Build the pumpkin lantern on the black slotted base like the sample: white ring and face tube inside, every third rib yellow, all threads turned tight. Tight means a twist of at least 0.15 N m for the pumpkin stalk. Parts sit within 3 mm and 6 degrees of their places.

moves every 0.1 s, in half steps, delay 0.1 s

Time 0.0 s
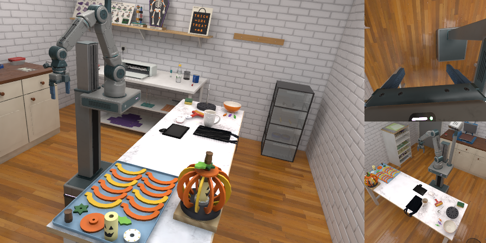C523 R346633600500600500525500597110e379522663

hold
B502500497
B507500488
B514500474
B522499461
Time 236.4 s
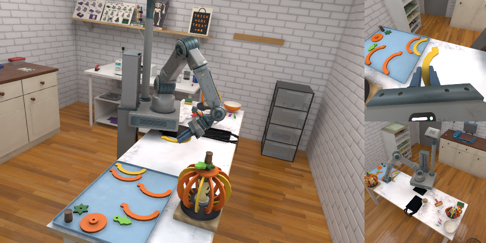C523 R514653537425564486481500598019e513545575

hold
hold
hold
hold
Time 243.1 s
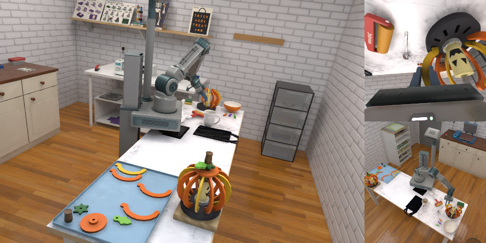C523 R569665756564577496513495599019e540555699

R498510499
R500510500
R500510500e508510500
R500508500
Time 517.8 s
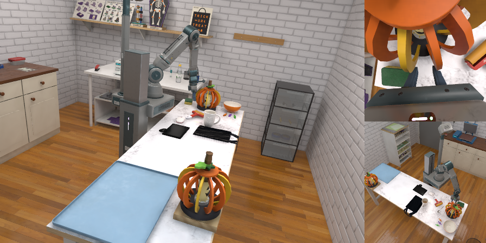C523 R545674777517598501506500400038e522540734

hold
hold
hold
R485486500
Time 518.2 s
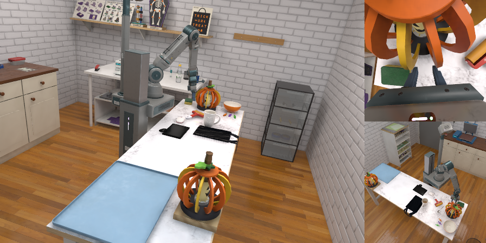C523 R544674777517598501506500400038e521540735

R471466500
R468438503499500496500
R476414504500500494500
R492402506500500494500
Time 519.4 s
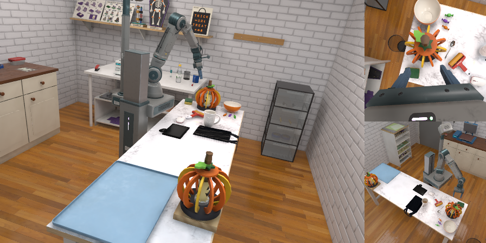C523 R555624780529596502506500400090e496522717

R555426503500500494500
R545442502
R531460502501500498500
R516480502
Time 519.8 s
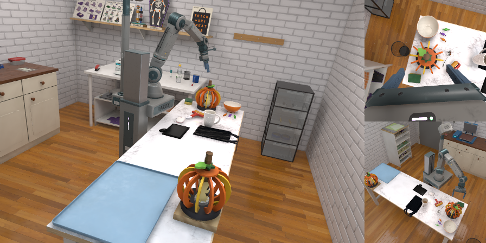C523 R566610781532595502506500400110e495521715

hold
hold
hold
hold
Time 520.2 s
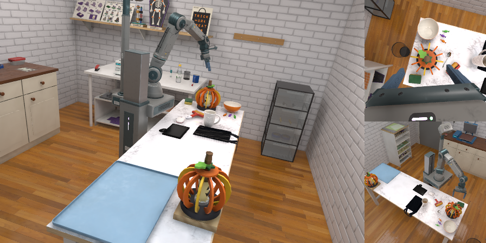C523 R567608781533595502506500400110e496521715

hold
hold
hold
hold
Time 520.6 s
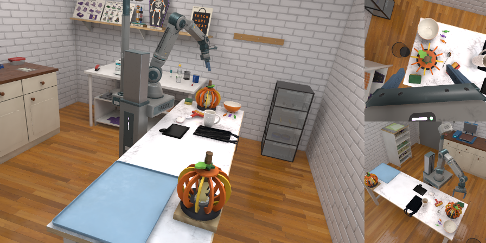C523 R567608781533594502506500400110e496521715

done
